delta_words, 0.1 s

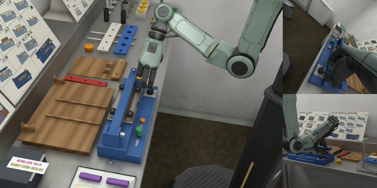R 64 753 972, -10 99 3, -29 0 -96, 37, tips 19 28 149, 31 84 150, 8 84 150, -14 48 80. Base. Camera 855, 3 65 76, 100 -4 0

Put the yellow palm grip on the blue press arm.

R left 2 up 8 away 3 cw 4 open 7t500495500i500505500m500505500r500500499
